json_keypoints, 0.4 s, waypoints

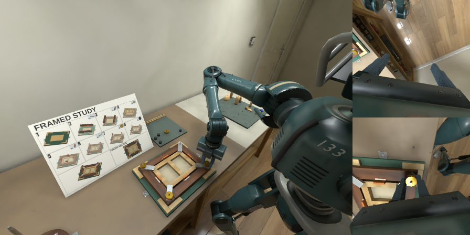R 292 -168 863, 0 0 -100, -85 53 0, 27. L 348 290 1056, 0 0 -100, 0 100 0, 110. Base. Camera 482 296 1432, -6 -82 -57, -100 3 6
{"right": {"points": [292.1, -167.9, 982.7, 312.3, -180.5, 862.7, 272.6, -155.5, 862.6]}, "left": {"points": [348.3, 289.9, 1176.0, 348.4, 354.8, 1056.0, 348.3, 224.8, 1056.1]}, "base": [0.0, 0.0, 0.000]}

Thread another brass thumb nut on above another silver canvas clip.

{"right": {"points": [292.5, -168.1, 981.7, 293.2, -185.6, 861.7, 291.9, -150.5, 861.7]}, "left": {"points": [348.5, 289.8, 1176.1, 348.5, 354.8, 1056.1, 348.4, 224.8, 1056.2]}, "base": [0.1, 0.0, 0.000]}
